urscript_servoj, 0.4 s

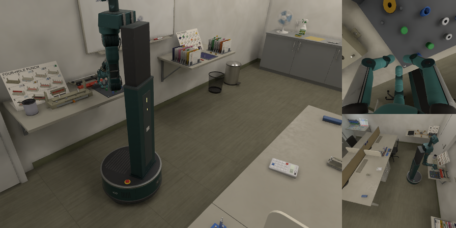R joints 48 0 118 33 -93 133, 341 -199 67, 1 0 -100, -99 -15 -1, 23, tips 0 -20 153, 17 10 152, -17 10 153. Torso joints 675. Base. Camera -908 1329 950, 32 -79 -52, -92 -39 2
servoj([0.8354, 0.0052, 2.0661, 0.5712, -1.6239, 2.3225])
rq_move(215)
set_thumb([0.000, -0.020, 0.153])
set_index([0.017, 0.010, 0.152])
set_middle([-0.017, 0.010, 0.153])
set_torso([0.675])
set_base([0.000, 0.000, 0.0000])

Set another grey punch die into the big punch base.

servoj([1.1201, 0.0746, 1.9708, 0.6122, -1.6610, 2.2179])
set_thumb([0.000, -0.020, 0.152])
set_middle([-0.017, 0.009, 0.152])
set_base([0.000, 0.000, -0.0002])
